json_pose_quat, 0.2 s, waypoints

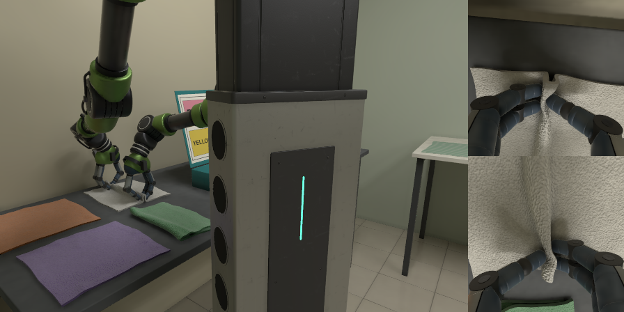R 472 192 16, 0 -2 -100, 46 -89 2, 5, tips 0 -8 139, 12 13 143, -12 14 143. L 641 281 15, -1 2 -100, 46 -89 -2, 4, tips 0 9 140, 12 -12 143, -12 -13 143. Base. Camera -583 299 399, 89 -38 -23, -40 -92 0
{"right": {"position": [0.472, 0.192, 0.016], "rotation": [0.008, 0.971, 0.237, 0.000], "gripper": 0.005, "thumb": [0.000, -0.008, 0.139], "index": [0.012, 0.013, 0.143], "middle": [-0.012, 0.014, 0.143]}, "left": {"position": [0.641, 0.281, 0.015], "rotation": [0.010, -0.971, -0.238, 0.003], "gripper": 0.004, "thumb": [0.000, 0.009, 0.140], "index": [0.012, -0.012, 0.143], "middle": [-0.012, -0.013, 0.143]}, "base": [0.000, 0.000, 0.000]}

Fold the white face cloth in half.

{"right": {"rotation": [0.009, 0.973, 0.233, 0.004], "gripper": 0.030, "thumb": [0.000, -0.025, 0.146], "index": [0.012, 0.024, 0.147], "middle": [-0.012, 0.024, 0.147]}, "left": {"position": [0.641, 0.281, 0.016], "rotation": [0.010, -0.972, -0.234, 0.000], "gripper": 0.030, "thumb": [0.000, 0.025, 0.146], "index": [0.012, -0.024, 0.147], "middle": [-0.012, -0.023, 0.147]}, "base": [0.000, 0.001, 0.000]}
